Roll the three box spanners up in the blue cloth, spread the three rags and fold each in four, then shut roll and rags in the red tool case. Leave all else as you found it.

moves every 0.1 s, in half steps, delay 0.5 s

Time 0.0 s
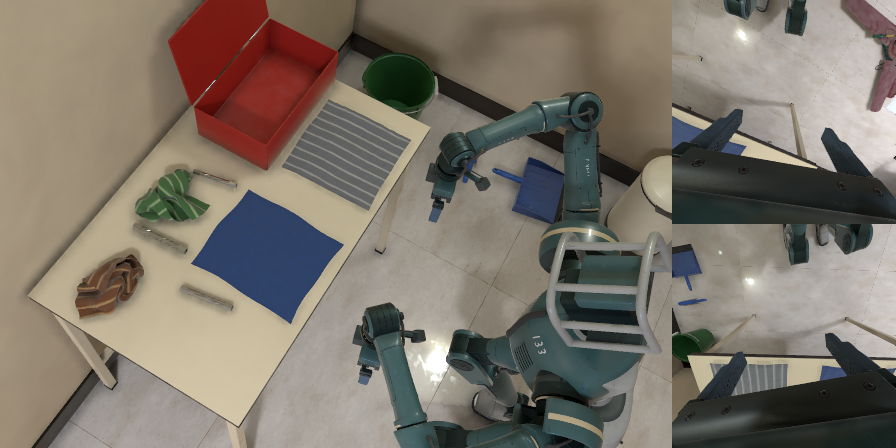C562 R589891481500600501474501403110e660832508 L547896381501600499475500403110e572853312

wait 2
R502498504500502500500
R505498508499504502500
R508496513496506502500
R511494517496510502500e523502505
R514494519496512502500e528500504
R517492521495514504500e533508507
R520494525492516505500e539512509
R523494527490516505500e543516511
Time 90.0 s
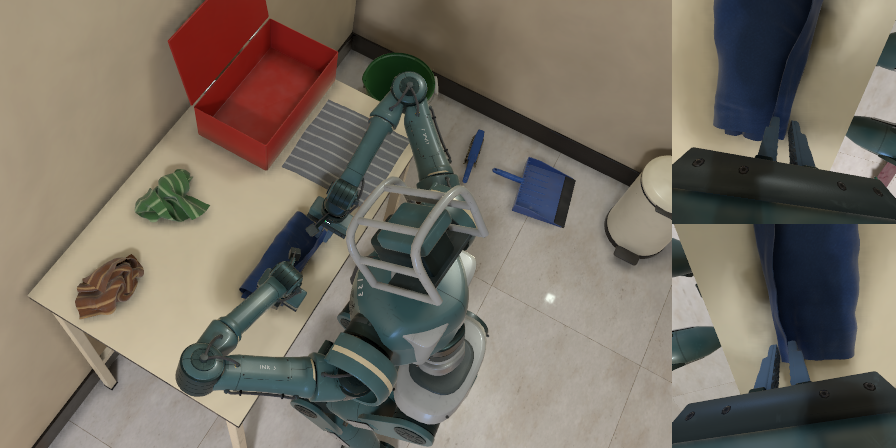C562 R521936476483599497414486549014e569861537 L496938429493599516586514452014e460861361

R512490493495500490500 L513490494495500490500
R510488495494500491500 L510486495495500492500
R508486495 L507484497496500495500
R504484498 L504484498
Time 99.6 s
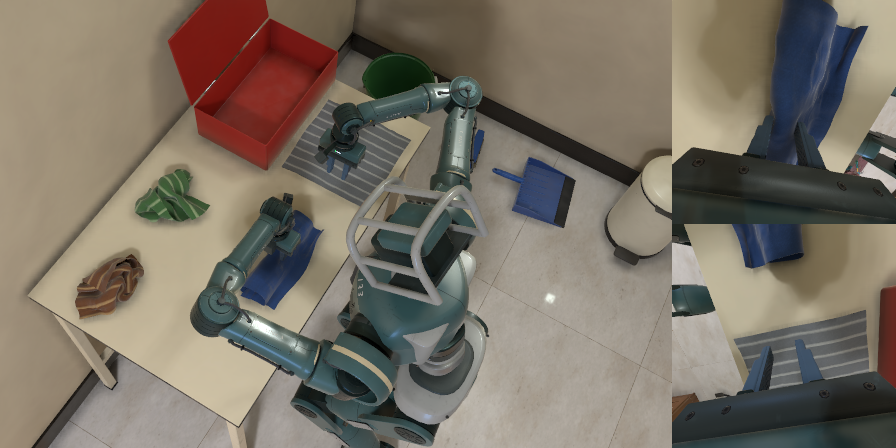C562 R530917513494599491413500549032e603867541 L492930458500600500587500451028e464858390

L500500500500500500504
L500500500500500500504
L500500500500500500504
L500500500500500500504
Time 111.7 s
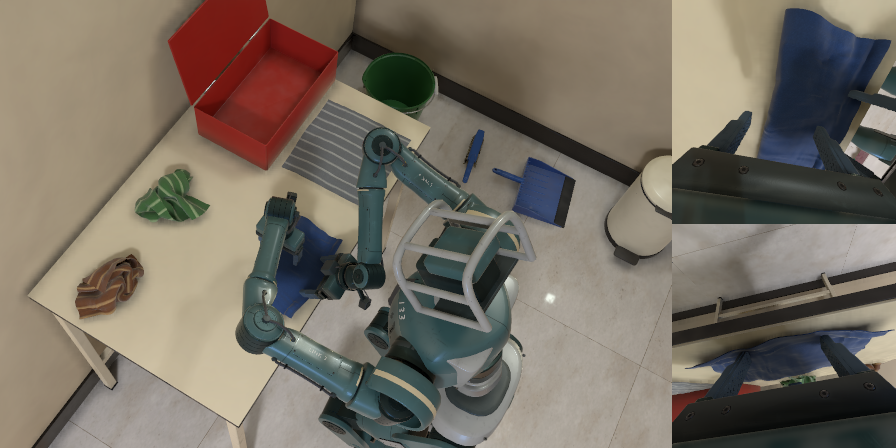C562 R515937448443576532451499413096e551860496 L495930457501600500587499451086e487863384

L500502500
L500504500
L500508500
L499508502
L499508502
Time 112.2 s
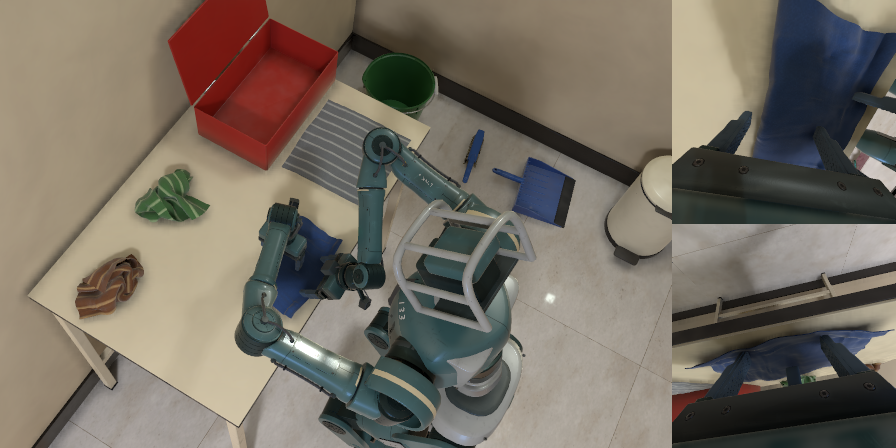C562 R515937448443576532451499413096e551860496 L496934456501600500587499451086e487865383

L500508500
L500510500
L500510500
L500508500
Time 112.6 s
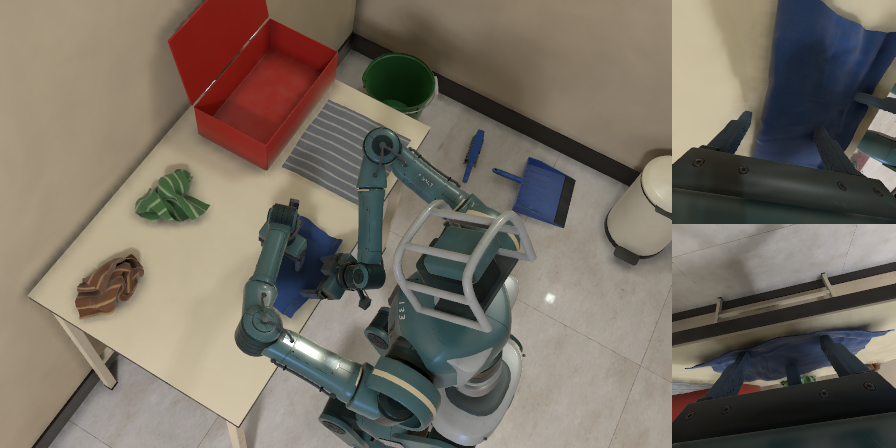C562 R515937448443576532451499413096e551860496 L496935456501600500587499451086e487866383

L500508500
L500508500
L498508499
L498506499
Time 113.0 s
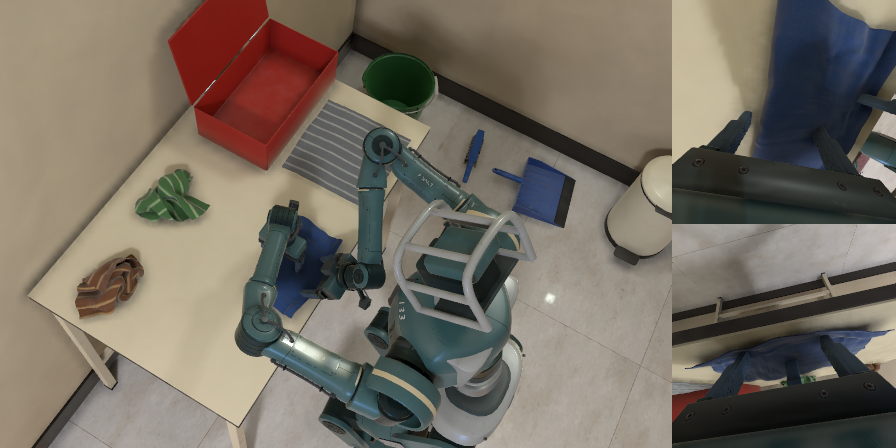C562 R515937448443576532451499413096e551860496 L496937456501600500587499451086e487867384

hold
hold
L499500502500500500496
hold
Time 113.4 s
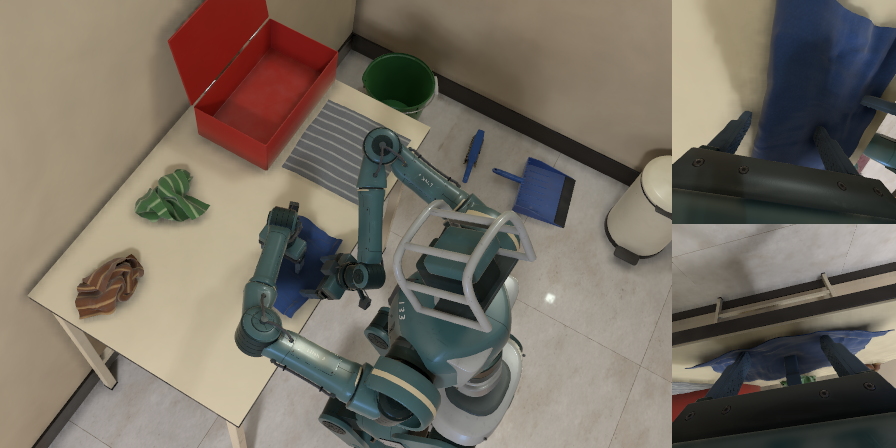C562 R515937448443576532451499413096e551860496 L496939456501600500587499451086e487867384

L500500500500500500496
L500502500500500500496
hold
L500500500500500500496
hold
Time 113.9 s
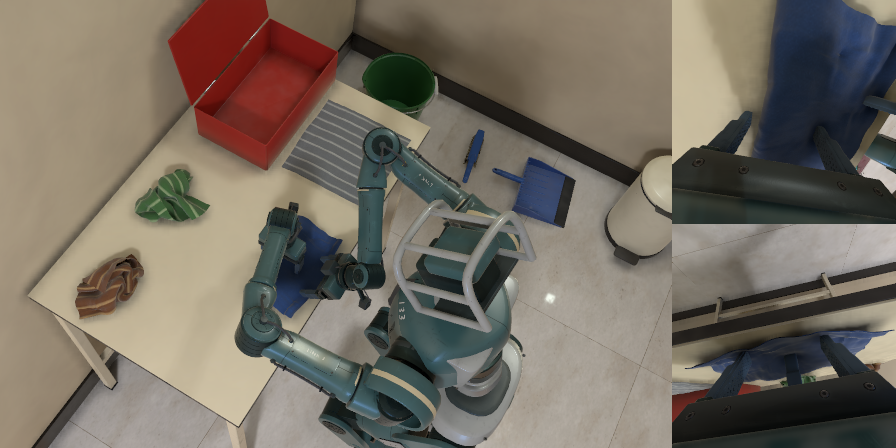C562 R515937448443576532451499413096e551860496 L496939456501600500587499451082e486868384

L500500500500500500496
hold
L499500502500500500496
hold
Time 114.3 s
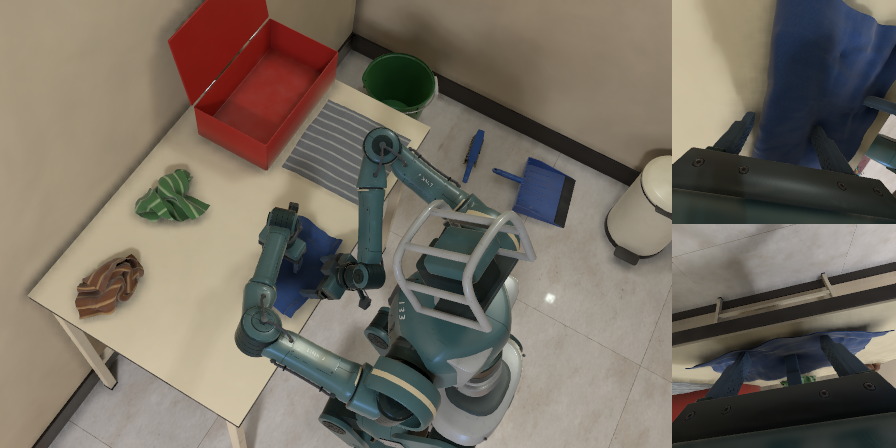C562 R515937448443576532451499413096e551860496 L496940456501600500587499451075e486868384

L500500500500500500496
hold
L500502500500500500497
hold
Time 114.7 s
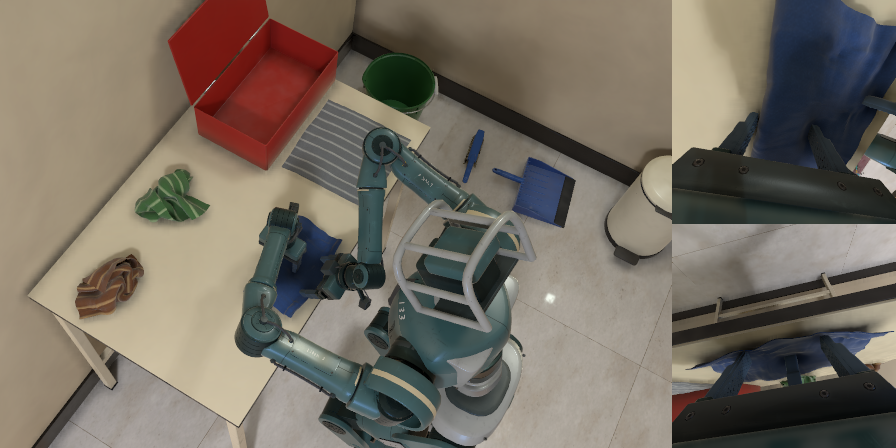C562 R515937448443576532451499413096e551860496 L496940456501600500587499451067e486868384

L500500500500500500496
hold
L499500502500500500497
hold
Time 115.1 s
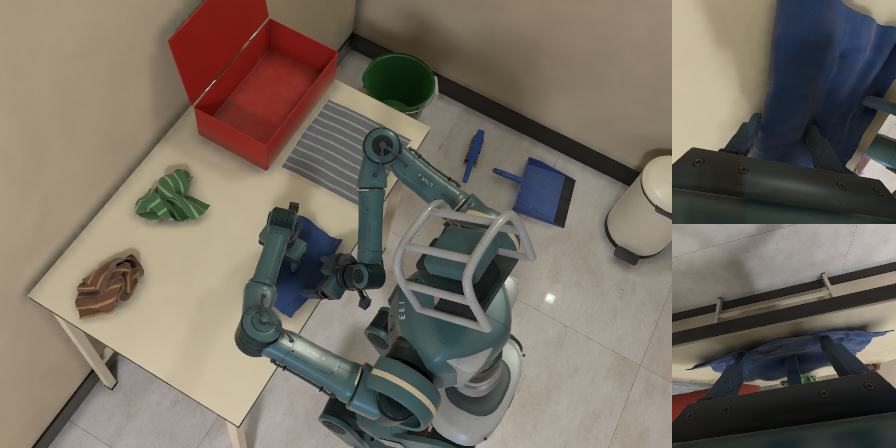C562 R515937448443576532451499413096e551860496 L496939456501600500587499451060e486868384

hold
L498500499502500501496
hold
L497500501500500500496
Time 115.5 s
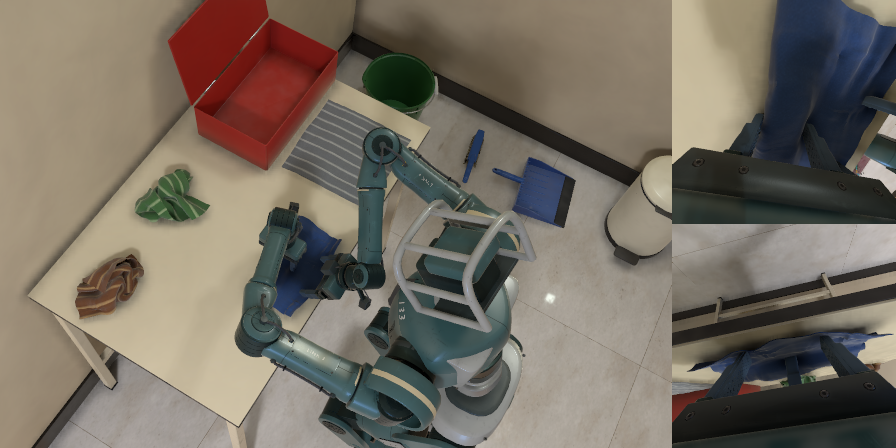C562 R515937448443576532451499413096e551860496 L497940456501600500587499451053e486868384

hold
L499502502500500500496
hold
L497502501501500503496
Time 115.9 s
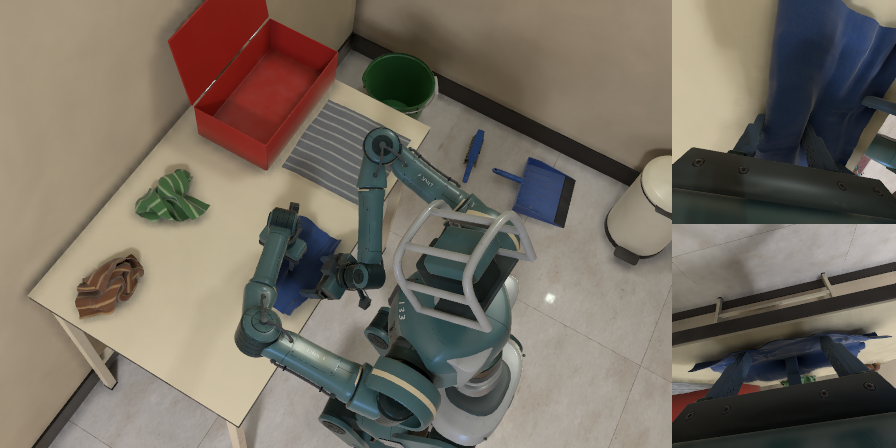C562 R515937448443576532451499413096e551860496 L497939456501600500587500451051e486868384

hold
L497502501500500500505
hold
hold
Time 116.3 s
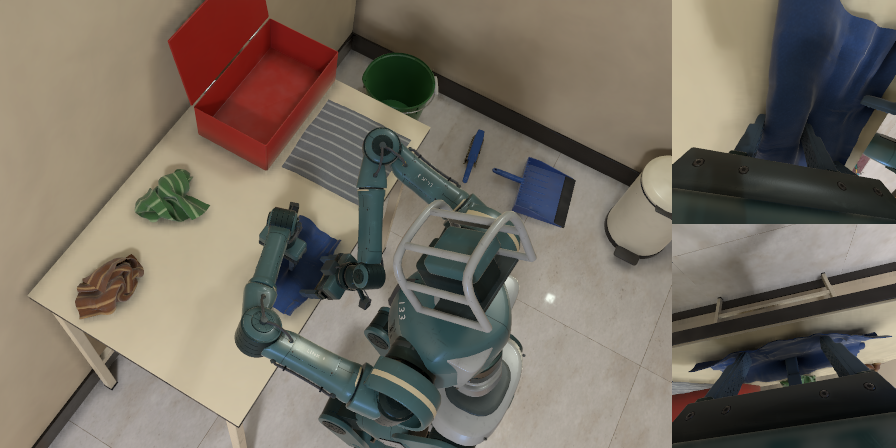C562 R515937448443576532451499413096e551860496 L497939456501600500587499450049e486868384

hold
R503492499
R507484500499500494500
R508478503501500496500
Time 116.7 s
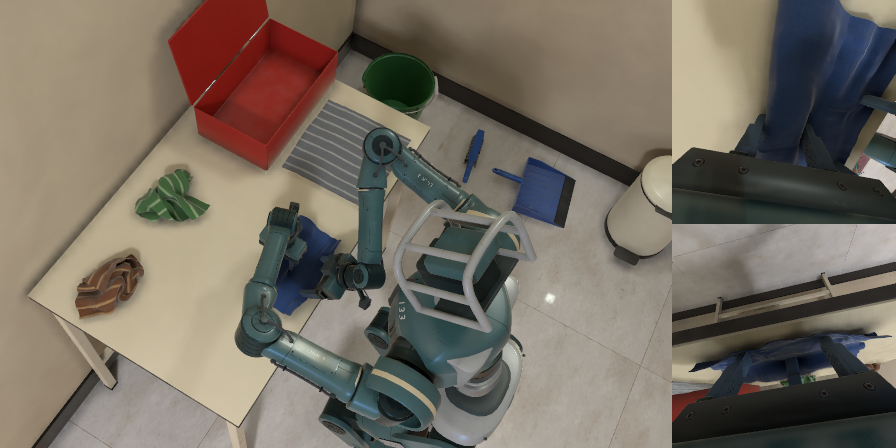C562 R515937448443576532451499413096e551860496 L497939456501600500587499450049e486868384

R509478508499500497494
R513478516493508496500
R518478524487516491488
R522480531482522491500
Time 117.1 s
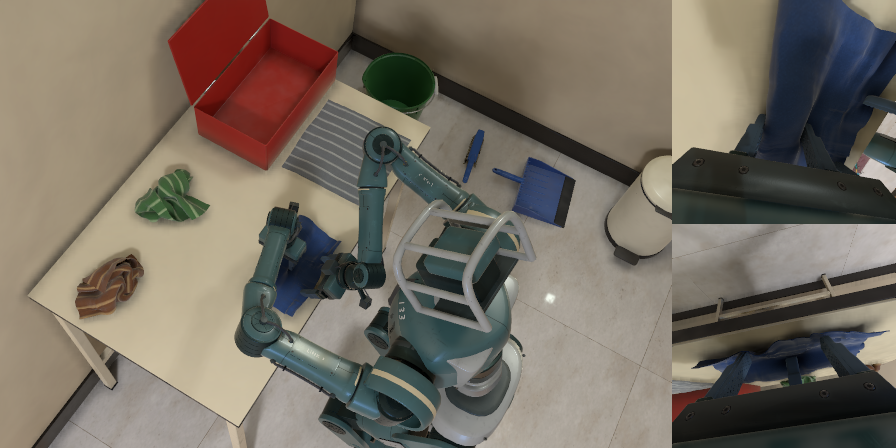C562 R515936448444576532451500413096e551860496 L496939456501600500587499450049e486868384

R527484539479524491492
R529484543478526490500
R529482543479528489492
R529482543480526490500
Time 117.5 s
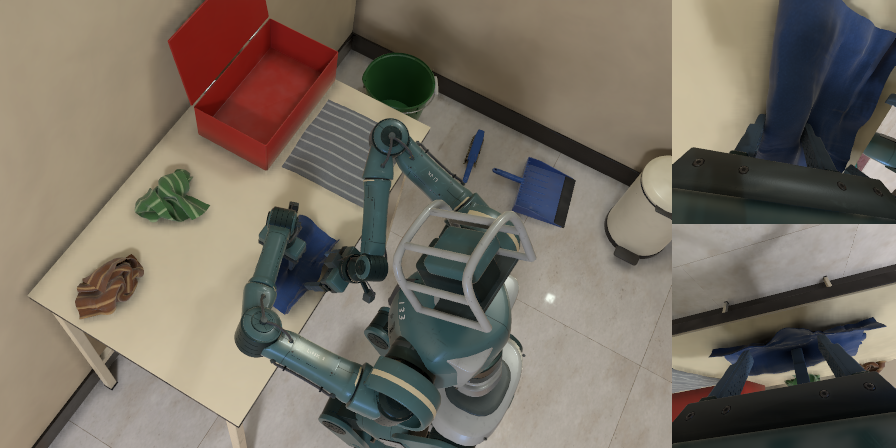C562 R518931451448579531447498415086e555856499 L496939456501600500587499450049e486868384

R529482540479526491493
R527486539478526490500
R525488538480528490497
R522492536484530492500
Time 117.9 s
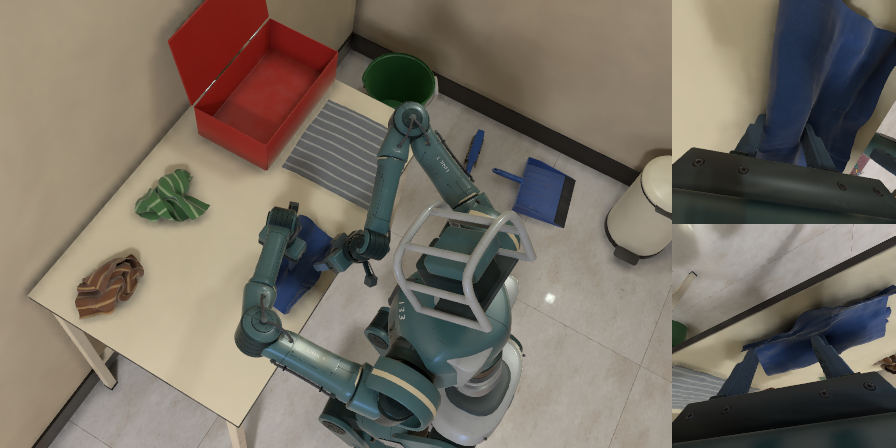C562 R525927459459588526432489428070e567856511 L496939456501600500587499450048e486868384

R518494535487532494496
R516496534488532492500
R517496533488532492497e537504512
R515498531487534494500e537502510
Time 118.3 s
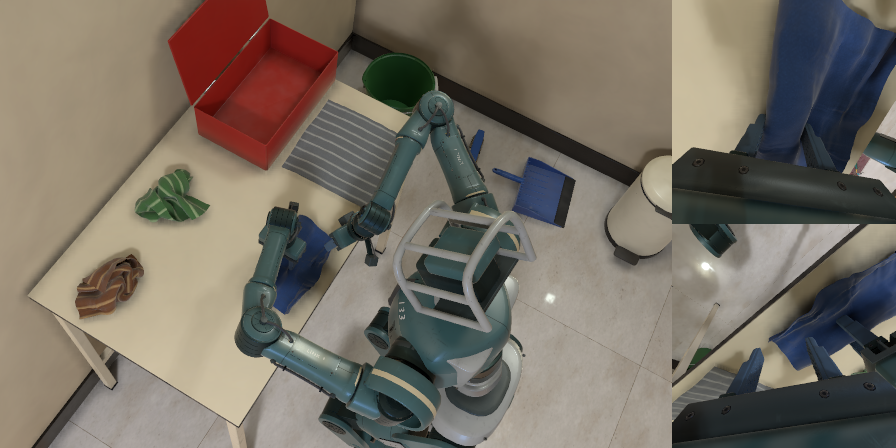C562 R531923468470594518418484445056e582857521 L496939456501600500587499450048e486868384

R514498533489534495497
R515498531490532493500
R515498531488532492496
R514498530487532494500
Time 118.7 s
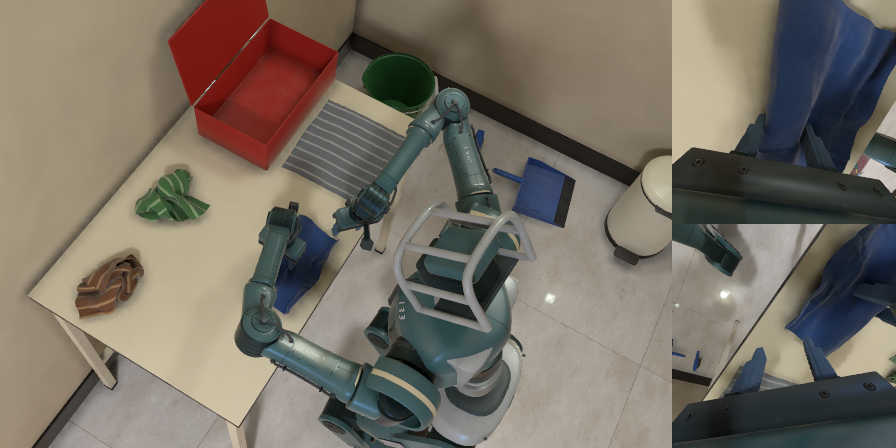C562 R535922476479597513406484468049e593860525 L496939456501600500587499450048e486868384

R514500530487532494497
R514498530487532494500
R515498531487532494496
R515498531488532492500
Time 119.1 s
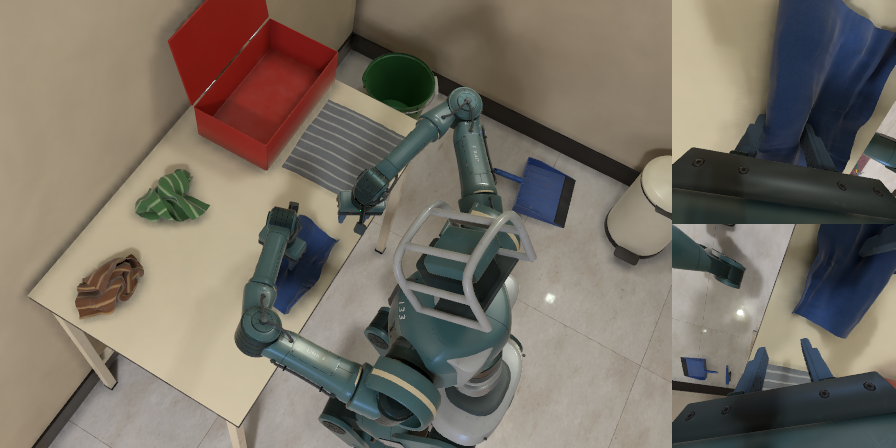C562 R539921483486599509401487494042e601861527 L496939456501600500587499450048e486868384

R514498530488532492497
R514496530489532495500
R513496528489530495500
R508498517493520496500
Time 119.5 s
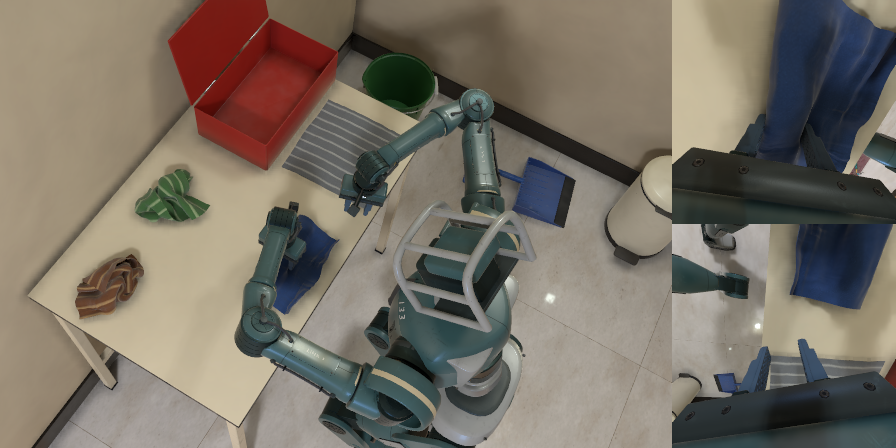C562 R543921490492600501402492520035e609864529 L496939456501600500587499450048e486868384

hold
hold
hold
L500504500503500507500
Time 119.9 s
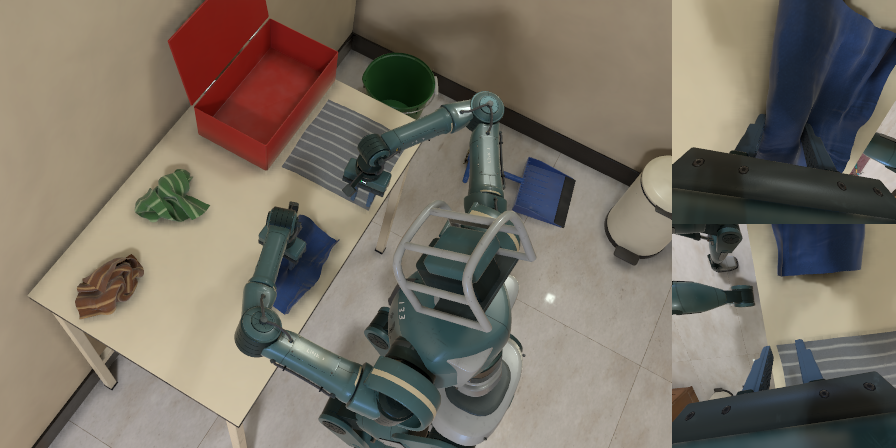C562 R546920496496600493410500544032e616867529 L496939456501600500587499450048e486868384

L500504500507498512500
L500502500507498512500
L500502500507500512500
L500502500506500513500
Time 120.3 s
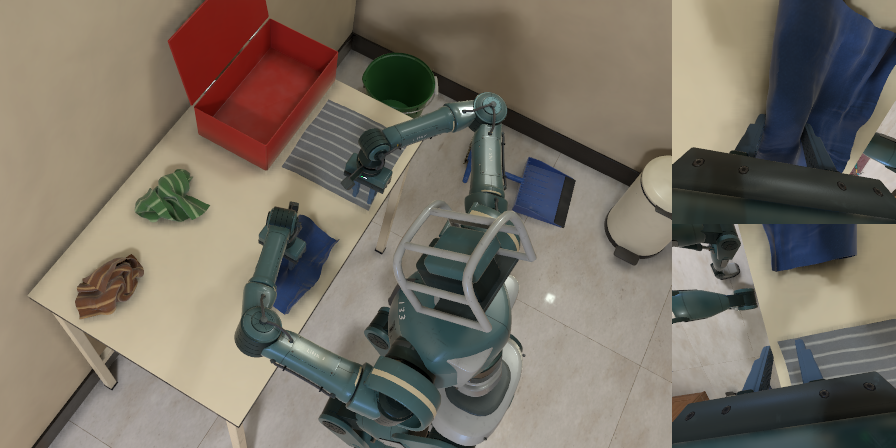C562 R547920498497600491413502549032e618868529 L496939456501600500587499450048e486868384

L501502498506500513500
L500502500507500512500
L500502500507500512500
L499500497507500512500
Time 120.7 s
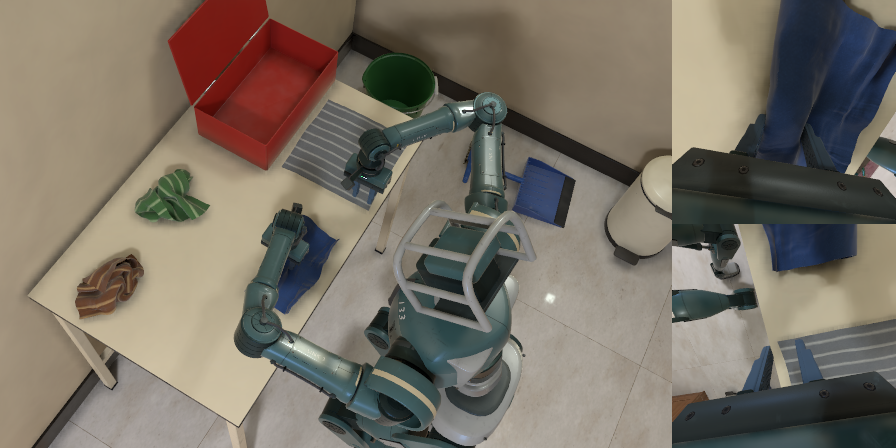C562 R547920498497600491413502549032e618867529 L497939456494600504587507451048e486866383

L501500498507500512500
L500500500507500512500
L500500500505500510500
L501500498505500510500
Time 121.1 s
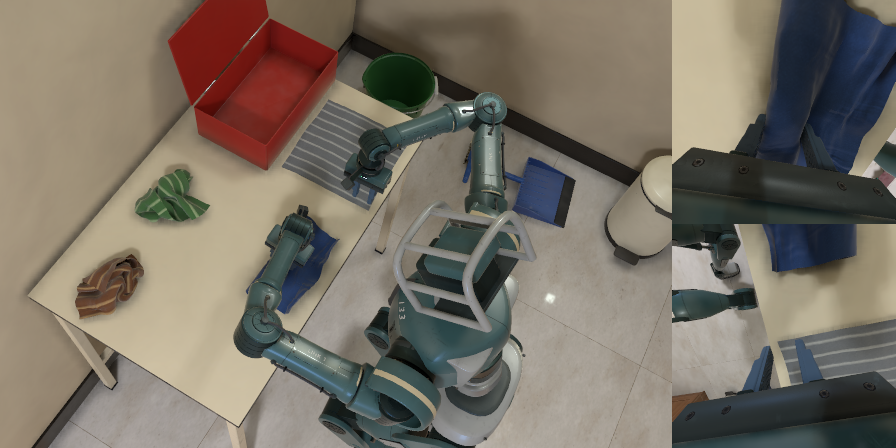C562 R547920498497600491413502549032e618867529 L497938456485599509586517452048e487864382

L501504498506500513505
L501504498506500513500
L501504498505500510500
L501506498504500505505
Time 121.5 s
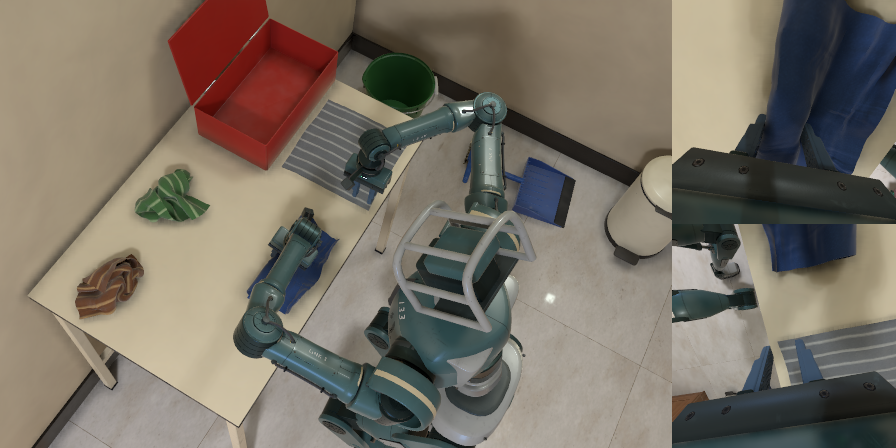C562 R547920498497600491413502549032e618867529 L497937456477596513584527453048e487861381

hold
L498510499500500500505
hold
L498512499500500500505
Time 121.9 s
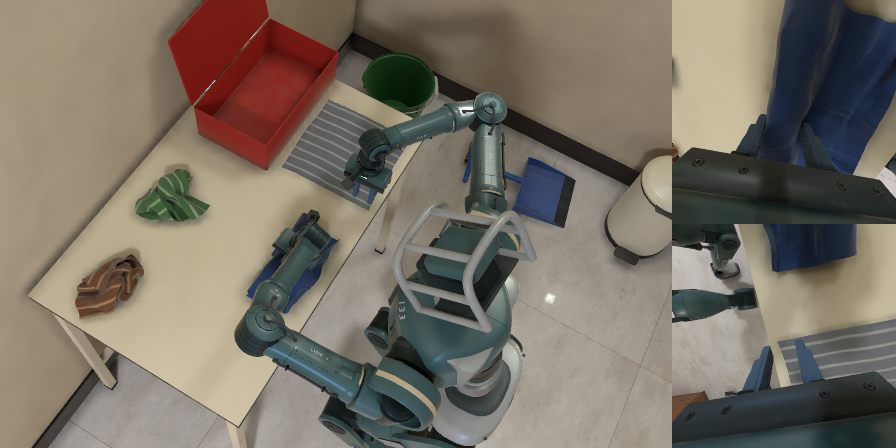C562 R547920498497600491413502549032e618867529 L497936456468593518581536454046e487859381

hold
L500502500500500500496
hold
L500502500499500502496
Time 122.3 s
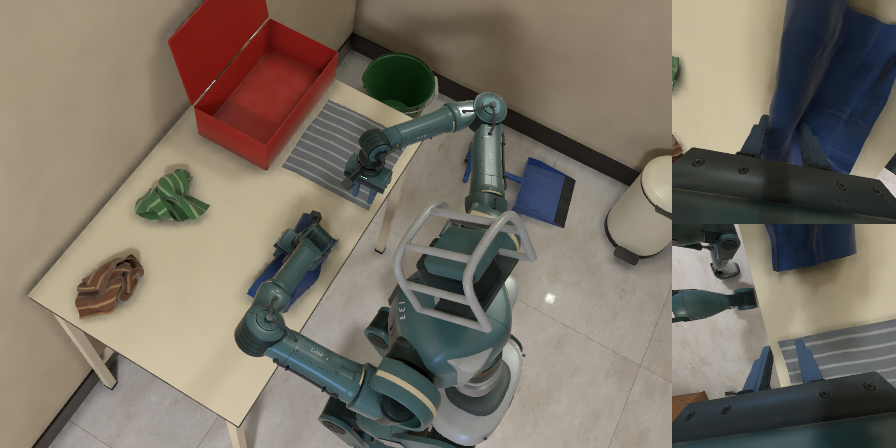C562 R547920498497600491413502549032e618867529 L497936456467592519581538455040e488858381

hold
L500500500500500500496
hold
L499500502500500500496
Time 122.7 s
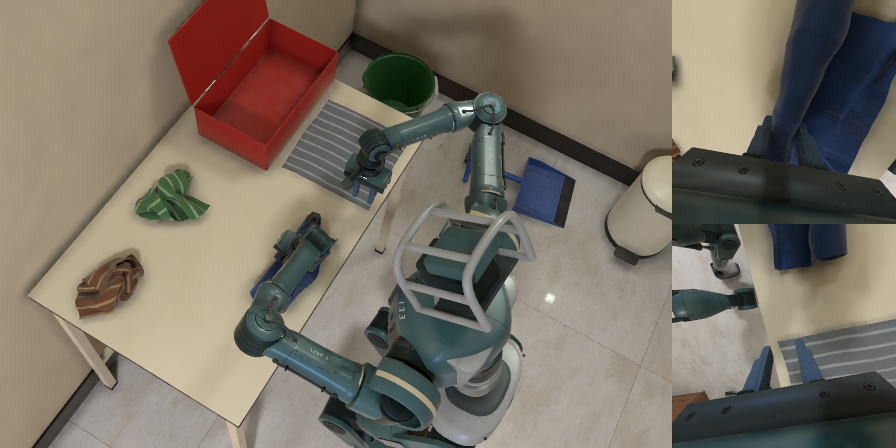C562 R547920498497600491413502549032e618867529 L497937456467592519581538455031e487859381

hold
L500500500500500500496
hold
L500500500500500500496
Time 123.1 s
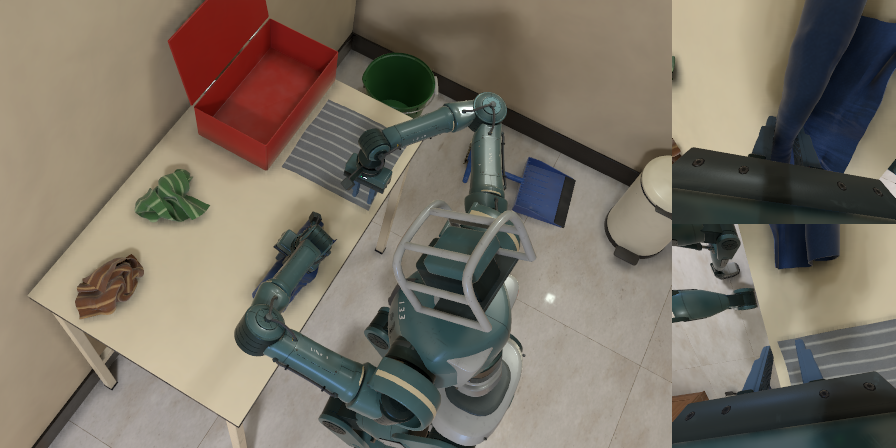C562 R547920498497600491413502549032e618867529 L497937456467592519581538455024e488859382

hold
L500500500500500500505
hold
hold
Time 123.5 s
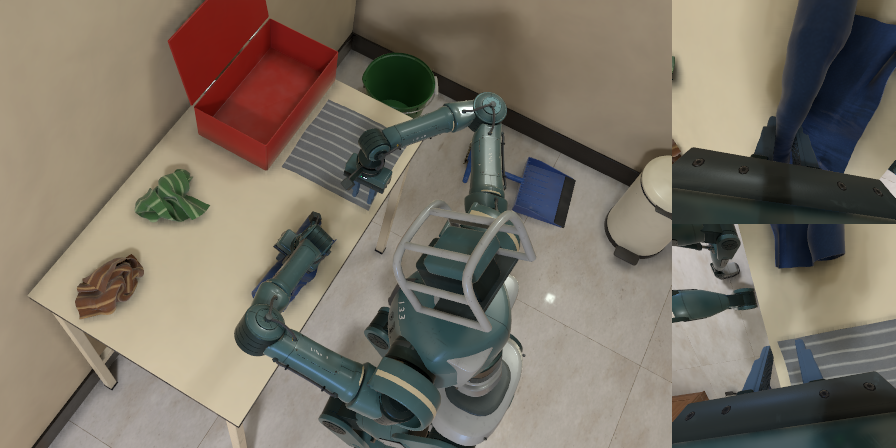C562 R547920498497600491413502549032e618867529 L497937456467592519581538455020e488859382

L498500499500500500490
hold
hold
hold
hold
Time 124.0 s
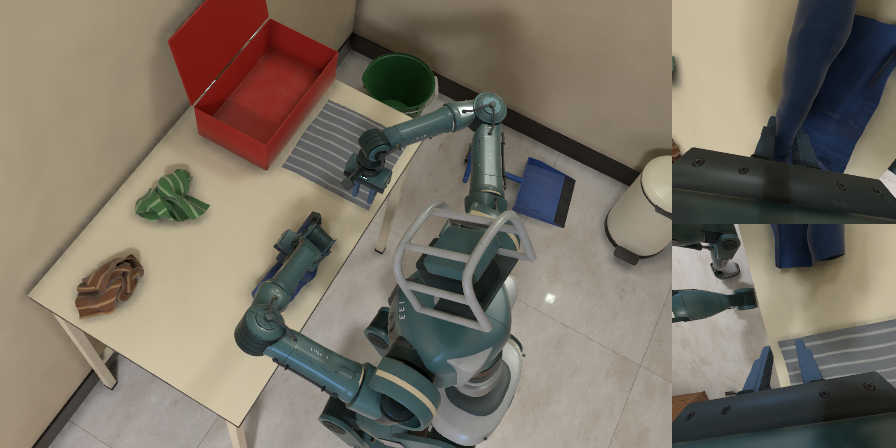C562 R547920498497600491413502549032e618867529 L497937456467593519581538455020e488859382

L500496500499500497500
L500492500498500496500
L500490500498500496500
L503488499496500495500
L503486499496500495500
L500484500497500493500
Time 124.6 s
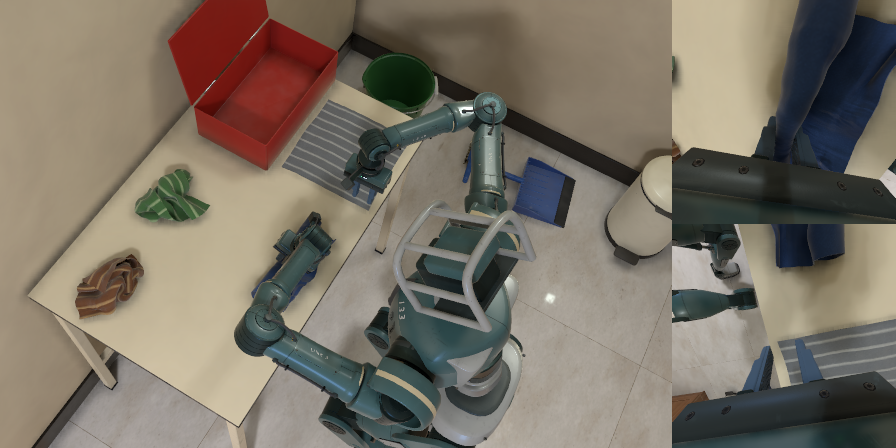C562 R547920498497600491413502549032e618867529 L497937456467593519581538455020e487859381

L498480499497500493500
L500476500495500492500
L501472498494500491500
L499470497495500490500
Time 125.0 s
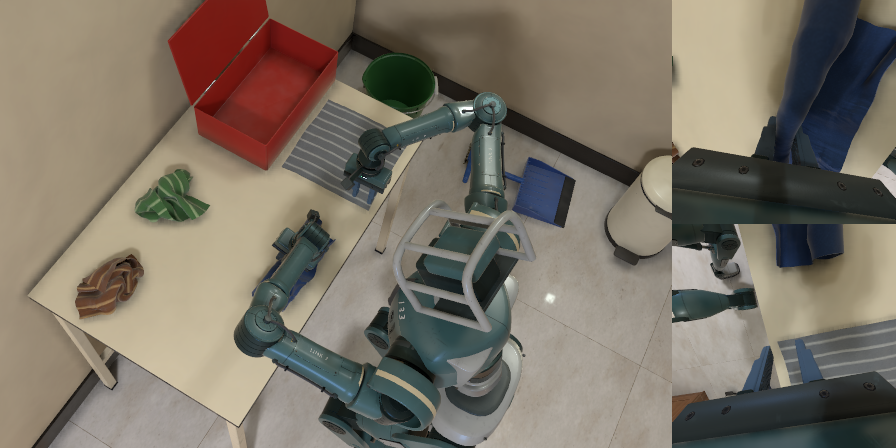C562 R547920498497600491413502549032e618867529 L497935455470594516582534454020e487859381

L501470498495500490500
L499470497494500491500
L500470500494500491500
L498470499495500490500
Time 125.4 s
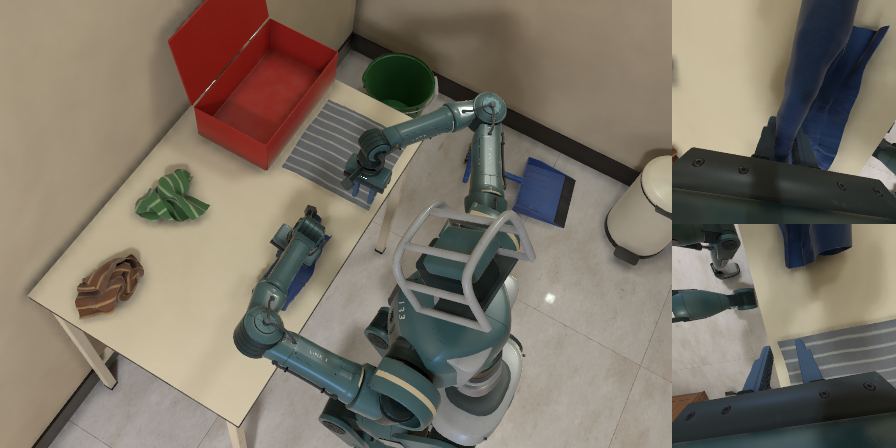C562 R547920498497600491413502549032e618867529 L497931455475596514584528453019e487858380

L499468497495500490500
L499468497495500490500
L501470498494500491500
L499472497494500491500e507488504
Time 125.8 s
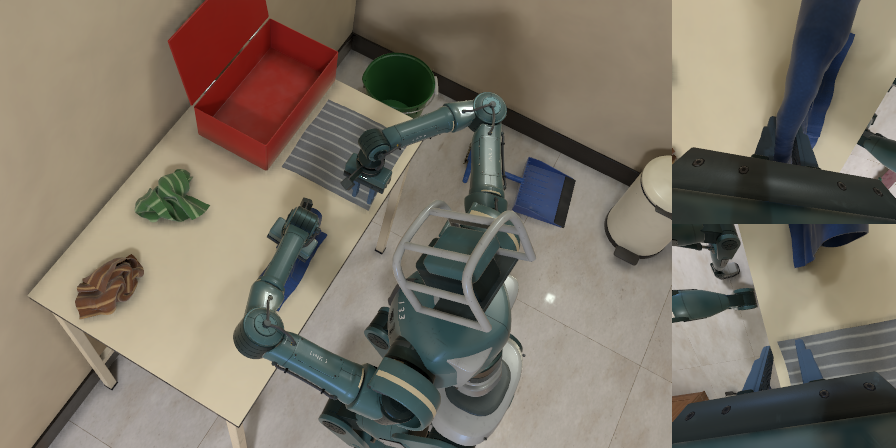C562 R547920498497600491413502549032e618867529 L497925455483598509585519452019e487856379

L498482499
hold
hold
hold
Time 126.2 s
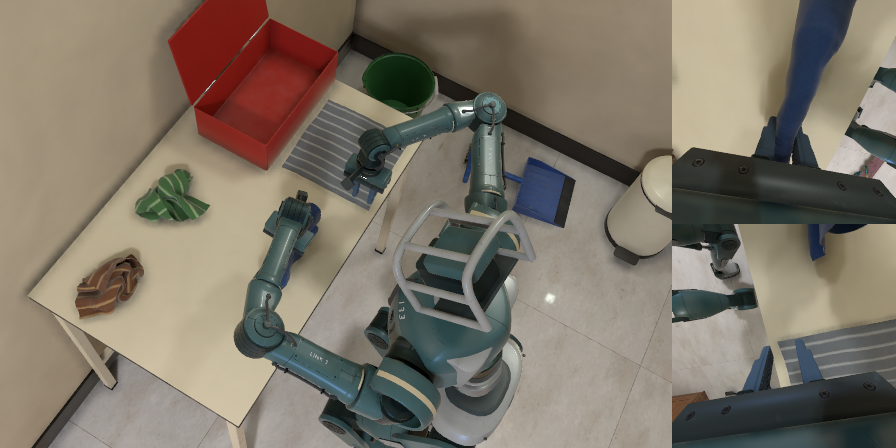C562 R547920498497600491413502549032e618867529 L497918455491599505587510451019e488855379

hold
hold
hold
hold
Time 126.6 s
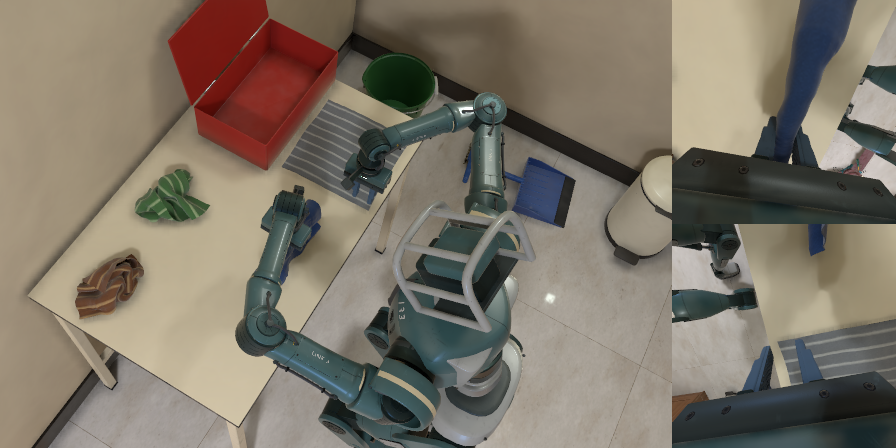C562 R547920498497600491413502549032e618868529 L497915454495600503587505451019e488854379

hold
hold
hold
hold
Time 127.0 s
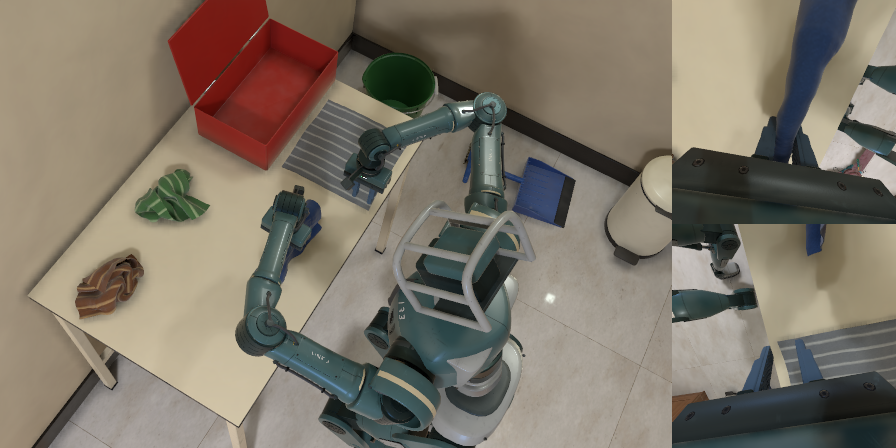C562 R547920498497600491413502549032e618868529 L497915454495600503587506451019e488854379

hold
hold
hold
hold
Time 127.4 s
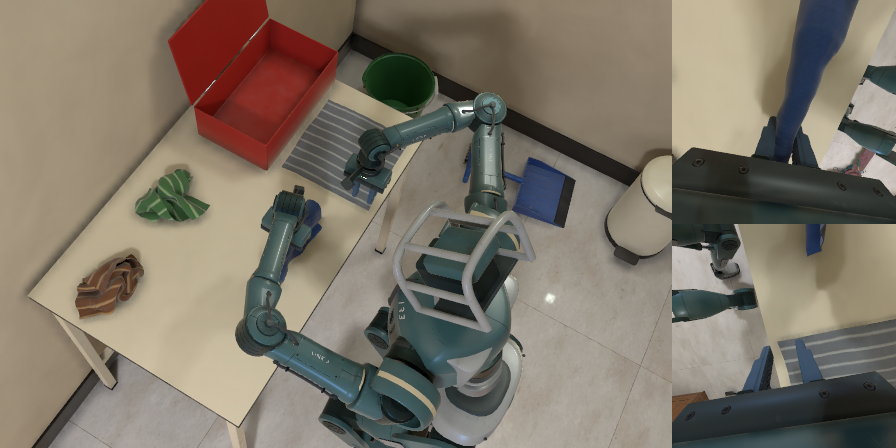C562 R547920498497600491413502549032e618868529 L497915454495600503587506451019e488854379

B501501500
B502502500
B503503500
B503504500
B504505500
B505506500
B506507500
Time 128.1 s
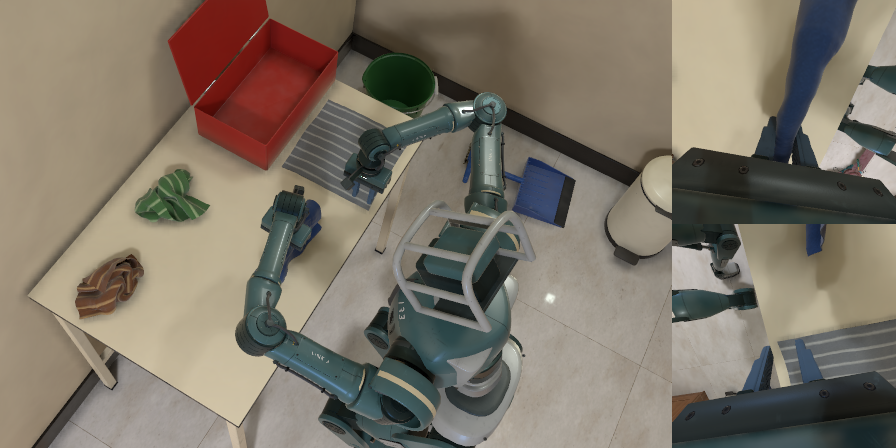C562 R547920498497600491413502549032e617868529 L497915454495600503587506451019e488854379

B507507500
B507507500
B506508500
B506508500
